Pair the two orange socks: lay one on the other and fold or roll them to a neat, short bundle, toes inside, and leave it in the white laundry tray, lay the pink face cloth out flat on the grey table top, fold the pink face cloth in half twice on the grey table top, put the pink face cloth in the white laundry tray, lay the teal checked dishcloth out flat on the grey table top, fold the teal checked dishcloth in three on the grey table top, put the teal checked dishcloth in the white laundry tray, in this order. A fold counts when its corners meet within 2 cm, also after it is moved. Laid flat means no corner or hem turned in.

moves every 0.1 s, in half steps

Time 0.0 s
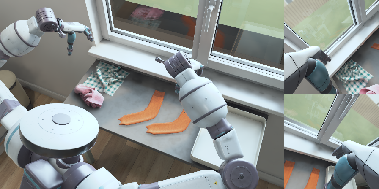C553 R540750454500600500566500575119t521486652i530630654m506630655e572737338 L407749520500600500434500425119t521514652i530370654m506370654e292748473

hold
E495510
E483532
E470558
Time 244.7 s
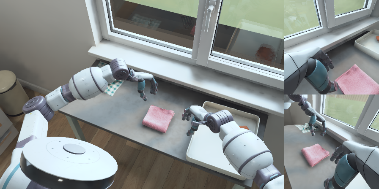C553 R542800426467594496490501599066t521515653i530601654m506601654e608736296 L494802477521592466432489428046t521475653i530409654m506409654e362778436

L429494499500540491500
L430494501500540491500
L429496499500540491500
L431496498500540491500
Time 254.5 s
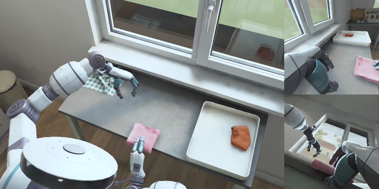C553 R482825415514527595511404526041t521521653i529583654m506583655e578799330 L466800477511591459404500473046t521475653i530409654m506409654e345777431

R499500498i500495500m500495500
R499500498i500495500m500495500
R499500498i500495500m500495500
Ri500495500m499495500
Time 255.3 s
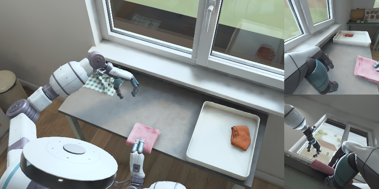C553 R482825414514527595511404526029t522521653i529571655m506570655e578799330 L466800477511591459404500473046t521475653i530409654m506409654e345777431

Ri500494500m500493499
R499500498i500494500m500493499
R499500498i500494500e499508489
Rt500507500i500496499m500498499e500512485
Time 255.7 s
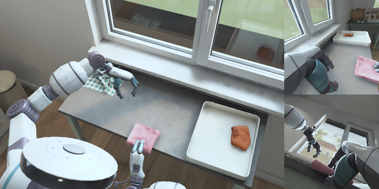C553 R481824414514527595511404526024t522521653i529565655m505565656e578800329 L466800477511591459404500473046t521475653i530409654m506409654e345777431

Rt500512499i500496498m501497498
Rt500515498i500494497m501495497
Rt500512498i500493498m501494498
Rm500494498
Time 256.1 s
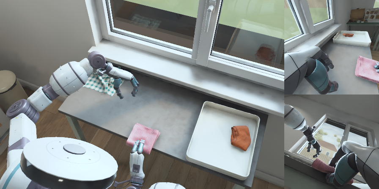C553 R481824413514527595511404526010t522533652i530563654m506565655e578801328 L466800477511591459404500473046t521475653i530409654m506409654e345777431

Ri500493498m500494498
Rt500508499i500493498m500493498
R502488504493500503500
R504468509485500507500
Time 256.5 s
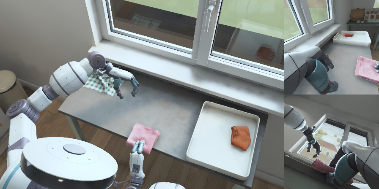C553 R481824413514529595512404527009t522532653i530560654m505563656e578800327 L466800477511591459404500473046t521475653i530409654m506409654e345777431

R509452516478502510500t500510499e521468502 L496500502
R514444516476502511500e526460504 L488500503503498501500
R522438519475500512500e533450500 L474500505503494503500
R533434520475500512500t500510498e541442493 L460500509505492506500
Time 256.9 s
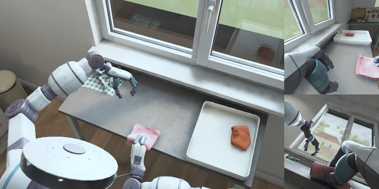C553 R484814417512545589519411542007t522533654i530560654m506560655e583793328 L464800477511591460404500472046t521475653i530409654m506409654e342776430

R550426528473500512500t501511498e549424487 L440498514508488507500
R563418533472500515500e557408481 L425498519511484510500
R573412535472500515500e558394473 L411500521512480512500
R575412534471500513500e556388468 L409498522512480512500
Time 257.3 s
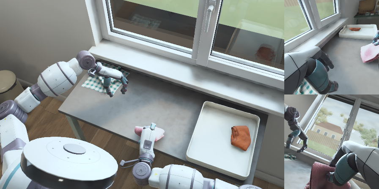C553 R496799423507562578527424559007t521533654i530560654m506560655e594775324 L449800481509594468408496461046t521475653i530409654m506409654e330771425

R580418536471500513500e550388460 L407498523512482512500
R585426536473500512500e543394450 L405500523513482514500
R594438537475500512500e537408437 L411502523510482513500
R600448536478500510500e529418434 L421502520509482511500
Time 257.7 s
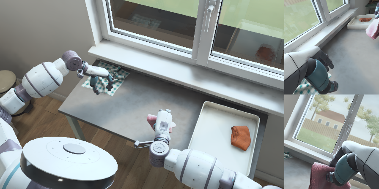C553 R513784430501576565532439572007t521533654i530560654m506560655e603754314 L430800486505597477415492449046t521475653i530409654m506409654e317764418

R606466535483500510500e523436430 L431504518507486510500
R611476535488500508500e516448433 L438500519507486510500
R612488533489500505500e513462437 L440504518504488509500
R612492533491500504500e507470448 L441504516504488509500
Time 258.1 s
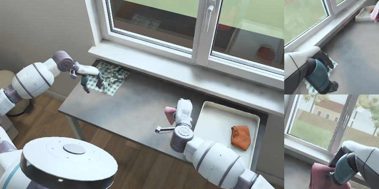C553 R535779437497583556535448578007t521533654i530560654m506560654e607742301 L417801490500598481421489440046t521475653i530409654m506409654e309759413

R612496533491500504500e506474455 L441504516504488509500
R612494533493502503500e504480465 L441504516506486508500
R611496531493502503500e503482472 L441504516504488509500
R611494531493500503500e502480479 L442502518504488509500
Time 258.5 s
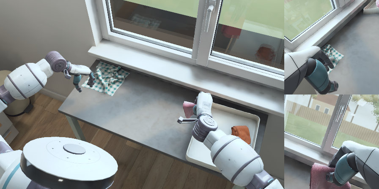C553 R557779443495586551537454581007t521532654i530559654m506560654e608738293 L404802493496599484427486433046t521475653i530409654m506409654e304755408

R612494533491500504500e501480488 L442502518504488509500
R610496534492500506500e501480497 L446504516506488508500
R603508534e500486509 L449504514505488506500
R594526532496502502500 L453506513503490507500
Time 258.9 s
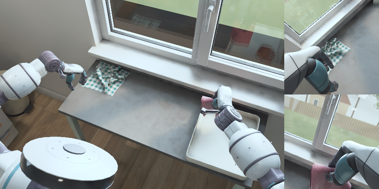C553 R579779450492588546538460584007t521532654i530559654m506560654e608734292 L393802497492599487434485426046t521475653i530409654m506409654e300751405

R567552531499502498500 L465502509502492505500
R539574528504500498500 L481500506
R513586509507500497500 L495500502
R500580487511500495500 L498500501
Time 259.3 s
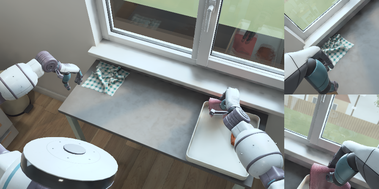C553 R589792455492588547538459583007t521532654i530559654m506560654e608740295 L388803498490599488437484424046t521475653i530409654m506409654e298750403

R487568462514500492500
R482556442516502493500e496546443
R480546437515502493500
R479544439511500495500
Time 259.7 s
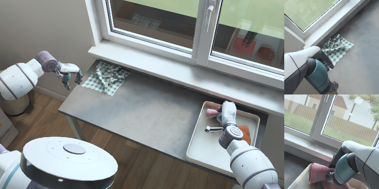C553 R586803446497583556536449578007t521533654i530559654m506560654e607749285 L388802498490599488437485424046t521475653i530409654m506409654e298749403

R480544446507498497500
R481540449
R484536450502500499500
R485534452
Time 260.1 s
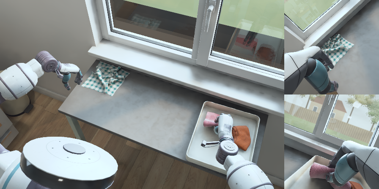C553 R582812435498581559535445576007t521533654i530560654m506560654e606753275 L388803498490599488437484424046t521475653i530409654m506409654e298749403

R484534455
R484532459
R489522472
R496510486
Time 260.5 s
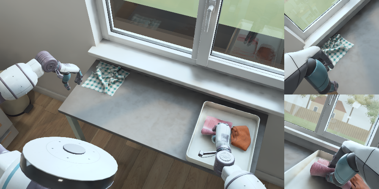C553 R579818427498581559535445576007t521533654i530560654m506560654e605754270 L388803498490599488437484424046t521475653i530409654m506409654e298749403

hold
hold
hold
hold
R503484512498500501500
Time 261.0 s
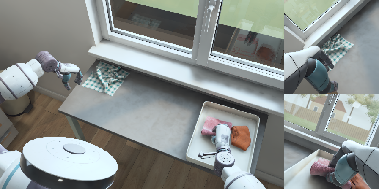C553 R579818426498581559535446576007t521533654i530560654m506560654e605754269 L388803498490599488437484424046t521475653i530409654m506409654e298749403

R505466526e506484519
R508450538496500502500
R508448542495500502500
R511442548495500502500
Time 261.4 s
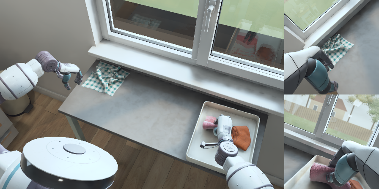C553 R581808434497583556535448578007t521533654i530560654m506560654e606751274 L388803498490599488437484424046t521475653i530409654m506409654e298749403

R511440552493500503500
R514438555493500503500
R513440558493500503500
R517448561495500502500e504468557
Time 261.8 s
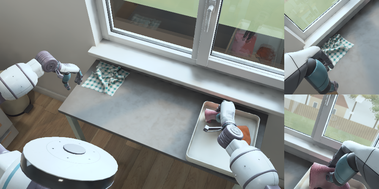C553 R584797445495585552537453580007t521533654i530559654m506560654e607746284 L388803498490599488437484424046t521475653i530409654m506409654e298749403

R517450562495500502500e503468556
R519458555
R514468546496500502500
R510480526
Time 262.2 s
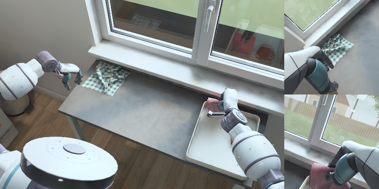C553 R587789456493587549537456582007t521533654i530559654m506560654e608741294 L388803498490599488437484424046t521475653i530409654m506409654e298749403

hold
hold
hold
hold
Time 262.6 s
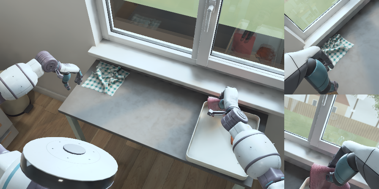C553 R587788456494587549537456582007t521533654i530559654m506560654e608741295 L388802498490599488437484424046t521475653i530409654m506409654e298749403

hold
R501502502
hold
hold
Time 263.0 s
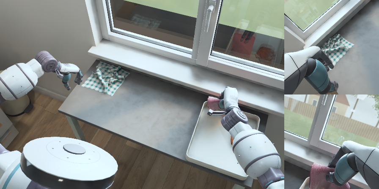C553 R587789456494587550537456582007t521533654i530559654m506560654e607741296 L388803498490599488437484424046t521475653i530409654m506409654e298749403

hold
hold
hold
hold
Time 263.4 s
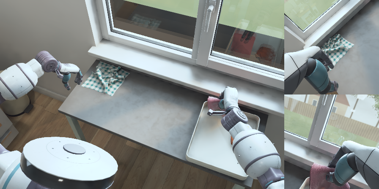C553 R587789456494587550537456582007t521533654i530559654m506560654e607741296 L388803498490599488437484424046t521475653i530409654m506409654e298749403

hold
hold
hold
hold
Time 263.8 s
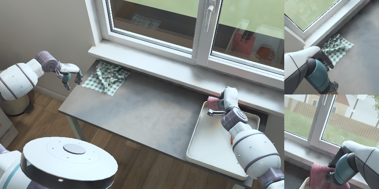C553 R587789456494587550537456582007t521533654i530559654m506560654e608741296 L388803498490599488437484424046t521475653i530409654m506409654e298749403

hold
hold
hold
hold
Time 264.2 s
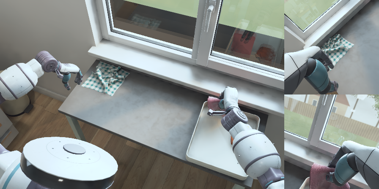C553 R587789456494587550537456582007t521533654i530559654m506560654e608741296 L388803498490599488437484424046t521475653i530409654m506409654e298749403

hold
hold
hold
hold
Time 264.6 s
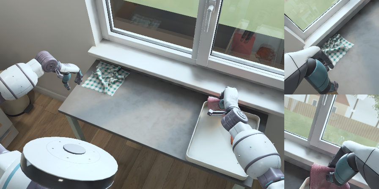C553 R587789456494587550537456582007t521533654i530559654m506560654e608741296 L388803498490599488437484424046t521475653i530409654m506409654e298749403

hold
hold
hold
hold
R494480507
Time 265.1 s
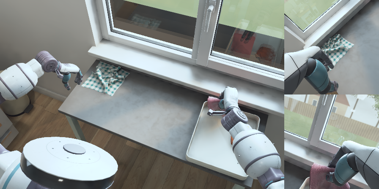C553 R587789456494587549537456582007t521533654i530559654m506560654e607741296 L388803498490599488437484424046t521475653i530409654m506409654e298749403

R487464515
R470458525
R452470530497500499500e496486544
R440480536e494492553
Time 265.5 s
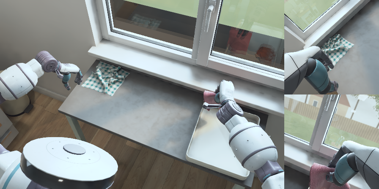C553 R580781462494587549537456582007t521533654i530559654m506560654e607739301 L388802498490599488437484424046t521475653i530409654m506409654e298749403

R437494535e492504550
R448516521502500499500e493518534
R463532506505500498500e495528513
R480550489505500498500e498532496
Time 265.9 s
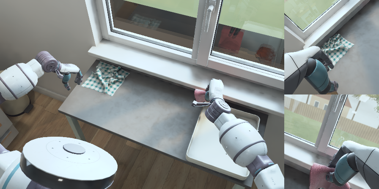C553 R570785465495586550536454581007t521533654i530559654m506560654e606742308 L388803498490599488437484424046t521475653i530409654m506409654e298749403

R492548482507500497500
R500550471507500497500
R501546464509500496500
R504542456509500496500
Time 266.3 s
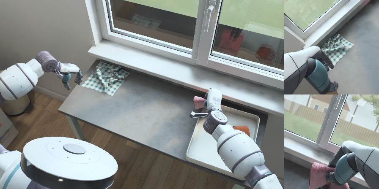C553 R570794459497583555535449579007t521533654i530560654m506560654e606749303 L388803498490599488437484424046t521475653i530409654m506409654e298749403

R503538453509500496500
R505536454507500497500
R503538454508500499500
R506538455508500499500e500514452
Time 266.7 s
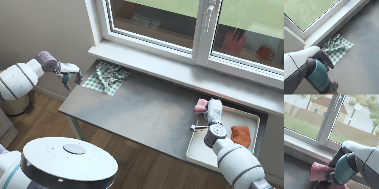C553 R571802450499580560534444575007t521533654i530560654m506560654e606754292 L388803498490599488437484424046t521475653i530409654m506409654e298749403

R503538454507500497500
R507534457505500498500
R503532463505500498500
R503518479
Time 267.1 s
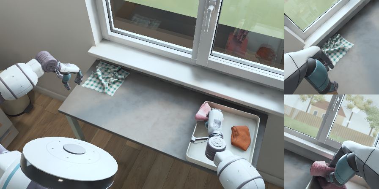C553 R572808442501577563533440573007t521533654i530560654m506560655e606757284 L388803498490599488437484424046t521475653i530409654m506409654e298749403

R500508491
hold
hold
R504482514496500502500
R509462524495498502500
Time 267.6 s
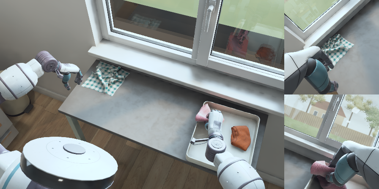C553 R573808442501578563533441573007t521533654i530560654m506560655e606757283 L388803498490599488437484424046t521475653i530409654m506409654e298749403

R512444536491498504500
R514440540489500505500
R513434547489500505500e506456543
R512436550489500505500e504454548
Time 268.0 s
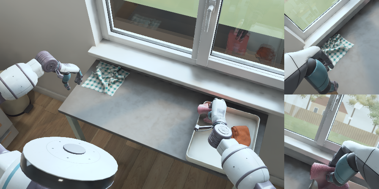C553 R575796450498582558535447577007t521533654i530560654m506560655e607750290 L388803498490599488437484424046t521475653i530409654m506409654e298749403

R506436552491500504500e503454554
R504440553491500504500
R497446552491500504500
R489456549491500504500
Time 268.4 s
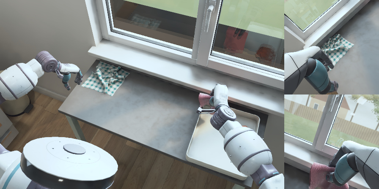C553 R576784461495585552536453581007t521533654i530559654m506560654e607742301 L388803498490599488437484424046t521475653i530409654m506409654e298749403

R476476539493500503500
R469490529
R479498516
hold
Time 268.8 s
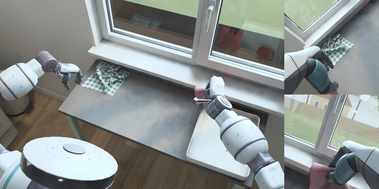C553 R571781467493587549536456582007t521533654i530559654m506560654e606740310 L388803498490599488437484424046t521475653i530409654m506409654e298749403

R500500500
hold
hold
hold
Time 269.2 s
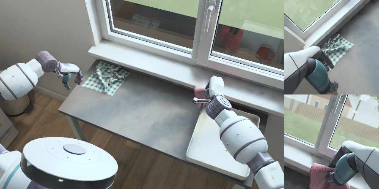C553 R571781467494587549537456582007t521533654i530559654m506560654e606740310 L388803498490599488437484424046t521475653i530409654m506409654e298749403

hold
hold
hold
hold
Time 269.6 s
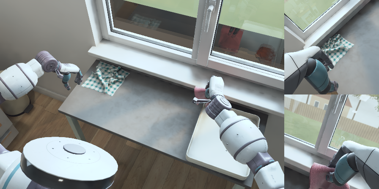C553 R571781467494587549537456582007t521533654i530559654m506560654e606740310 L388803498490599488437484424046t521475653i530409654m506409654e298749403

hold
hold
hold
hold
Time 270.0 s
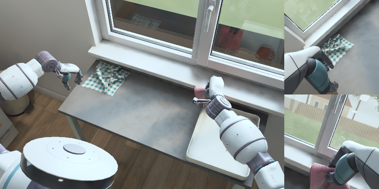C553 R571781467494587549537456582007t521533654i530559654m506560654e606740310 L388803498490599488437484424046t521475653i530409654m506409654e298749403

hold
hold
hold
hold
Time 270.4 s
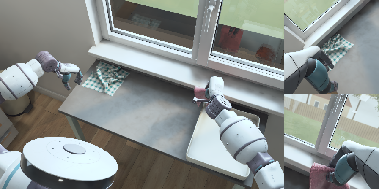C553 R571781467494587549537456582007t521533654i530559654m506560654e606740310 L388803498490599488437484424046t521475653i530409654m506409654e298749403

hold
hold
hold
hold
